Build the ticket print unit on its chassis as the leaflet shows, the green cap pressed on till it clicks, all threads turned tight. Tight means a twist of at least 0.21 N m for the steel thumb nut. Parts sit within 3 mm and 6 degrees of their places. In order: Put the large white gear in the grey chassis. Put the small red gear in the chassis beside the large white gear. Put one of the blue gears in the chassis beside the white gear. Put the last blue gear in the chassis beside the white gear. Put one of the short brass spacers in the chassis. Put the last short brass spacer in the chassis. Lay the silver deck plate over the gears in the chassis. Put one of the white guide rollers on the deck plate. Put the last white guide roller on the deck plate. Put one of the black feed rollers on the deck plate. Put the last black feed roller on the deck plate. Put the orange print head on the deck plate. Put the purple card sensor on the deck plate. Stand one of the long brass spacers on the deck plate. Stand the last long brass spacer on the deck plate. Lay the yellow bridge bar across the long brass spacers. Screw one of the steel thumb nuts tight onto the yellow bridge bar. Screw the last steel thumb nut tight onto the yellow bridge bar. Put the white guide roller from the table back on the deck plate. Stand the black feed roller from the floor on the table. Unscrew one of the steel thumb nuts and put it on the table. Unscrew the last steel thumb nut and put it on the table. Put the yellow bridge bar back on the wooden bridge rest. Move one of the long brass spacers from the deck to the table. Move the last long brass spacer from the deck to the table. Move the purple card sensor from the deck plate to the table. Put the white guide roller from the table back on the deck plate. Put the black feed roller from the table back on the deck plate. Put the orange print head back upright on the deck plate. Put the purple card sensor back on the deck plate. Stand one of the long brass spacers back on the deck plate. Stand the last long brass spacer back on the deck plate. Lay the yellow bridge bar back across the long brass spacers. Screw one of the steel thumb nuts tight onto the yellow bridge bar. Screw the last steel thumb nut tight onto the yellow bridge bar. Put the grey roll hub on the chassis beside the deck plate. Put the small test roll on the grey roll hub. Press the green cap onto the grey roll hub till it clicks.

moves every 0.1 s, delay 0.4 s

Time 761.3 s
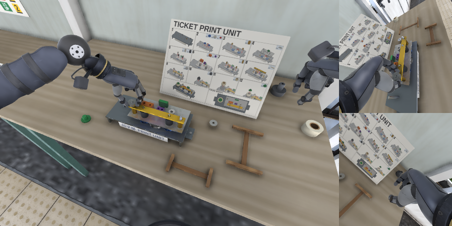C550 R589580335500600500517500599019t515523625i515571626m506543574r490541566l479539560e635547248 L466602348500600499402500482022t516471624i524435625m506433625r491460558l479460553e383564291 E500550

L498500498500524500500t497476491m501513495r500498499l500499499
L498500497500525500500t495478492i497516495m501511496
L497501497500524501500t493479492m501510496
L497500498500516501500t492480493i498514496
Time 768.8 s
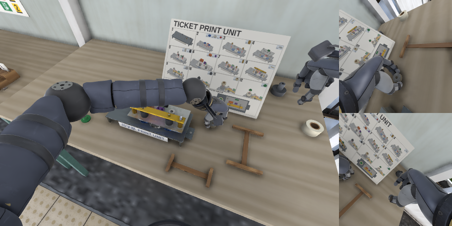C550 R589580335500600500517500599019t515523625i515571626m506543574r490541566l479539560e635547248 L541626344500600500410500457026t515477624i524436625m506436626r490460566l479461560e438569315 E500550

L491471496500493500500i499506498
L485466494500488500500t500488497i499507498m500508497r500500497l500500498
L481469493500484500500t500487497r500500497l500500498e493482502
L480474492500482500500t500485496l500500498e496482502
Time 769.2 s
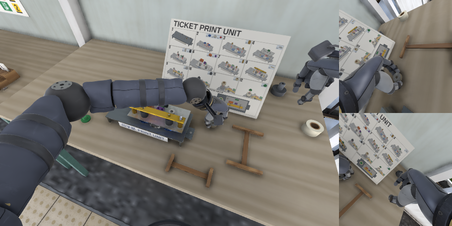C550 R589580335500600500517500599019t515523625i515571626m506543574r490541566l479539560e635547248 L541625344500600500410500457024t516475624i524436625m506437625r490460563l479461557e438568315 E500550

L478479492500481500500t500483496i499507498m499509497r500499498l500499498
L477481491500481500500i499508498
L476483491500481500500r500499498l500499499
L475484490500481500500m500509496r499499499l500499499
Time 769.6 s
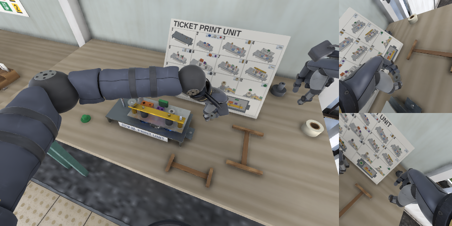C550 R589580335500600500517500599019t515523625i515571626m506543574r490541566l479539560e635547248 L536612342500600500418500443023t516475624i524437625m507437625r490460559l479460554e433561316 E500550

L475484490499481500500
L474485490499481500500
L472486490500483501500t500483495r500498499
L472488490500486501500e494490499
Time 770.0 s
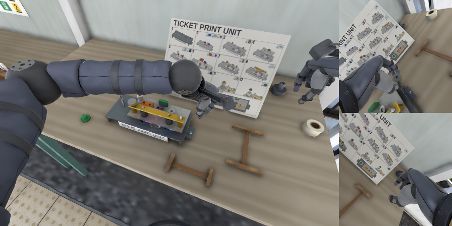C550 R589579335500600500517500599019t515523625i515571626m506543574r490541566l479539560e635546248 L528604339500600501434501425022t516474624i524437625m506437626r490459558l479459552e427555315 E500550

L477495491499492500500e494494498
L483503493499497500500
L490506496
L497503498500500501500t500486496i499506498m499508497
